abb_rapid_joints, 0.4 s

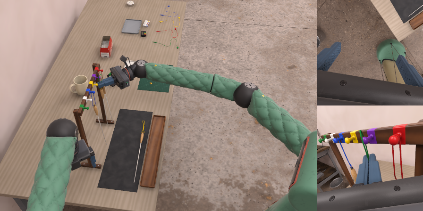R joints 82 8 -77 57 -19 43 -83, 977 280 368, -1 100 0, 100 1 0, 0. L joints 2 110 13 118 115 -93 30, 558 532 440, 0 0 -100, 0 -100 0, 110. Torso joints 714. Camera -73 574 1398, 58 -33 -74, -49 -87 0
T_ROB_R: MoveAbsJ [81.6,7.7,-77.2,57.1,-18.7,42.7,-82.9], vmax, fine, tool0;
T_ROB_R: g_MoveTo 0.2;
T_ROB_L: MoveAbsJ [2.5,110.4,12.6,117.5,114.7,-93.0,30.1], vmax, fine, tool0;
T_ROB_L: g_MoveTo 110.0;
Set_torso [714.0];

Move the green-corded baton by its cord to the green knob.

T_ROB_R: MoveAbsJ [81.1,10.3,-77.5,62.5,-19.3,40.1,-81.9], vmax, fine, tool0;
T_ROB_R: g_MoveTo 0.0;
